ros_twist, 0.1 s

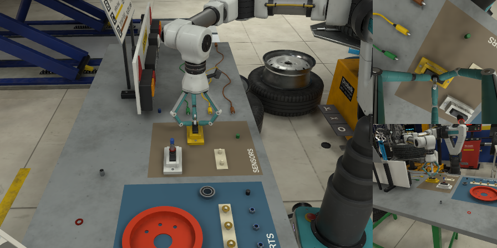R 546 22 27, 0 0 -100, -17 98 0, 23, tips 0 -17 168, 16 9 168, -16 9 168. Base. Camera 454 909 652, 11 -82 -56, -99 -13 -1

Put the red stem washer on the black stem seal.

twist: {linear: {x: -0.002, y: -0.001, z: 0.088}, angular: {x: 0.00, y: 0.00, z: 0.00}}
gripper: {position: 0.026}
thumb: {thumb_x: 0.000, thumb_y: 0.000, thumb_z: 0.000}
index: {index_x: 0.000, index_y: 0.000, index_z: 0.000}
middle: {middle_x: 0.000, middle_y: 0.000, middle_z: 0.000}
cmd_vel: {linear: {x: 0.000, y: 0.000}, angular: {z: 0.00}}
